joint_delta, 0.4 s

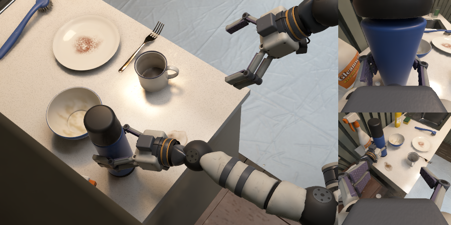R joints 165 24 89 90 -88 -96 70, 448 -101 313, 78 -9 -62, -11 -99 1, 120. L joints 123 2 69 46 -126 -21 62, 750 -33 113, 90 -36 -25, -37 -93 -1, 72. Torso joints 397. Camera 553 485 1204, 3 -47 -88, -99 11 -10

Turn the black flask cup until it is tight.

R500500500500500500500501 L499501501502493500505533
